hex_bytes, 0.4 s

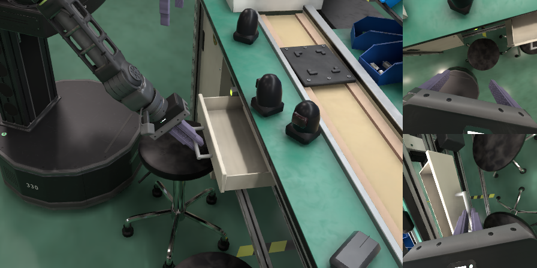R 26 772 864, 64 76 11, -75 65 -14, 10. L -52 591 1217, 0 100 0, -29 0 -96, 110. Camera 1426, 3 65 76, 100 -5 0

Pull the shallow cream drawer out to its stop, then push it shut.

80E8467C2800804804FF27E98187FC800800806000
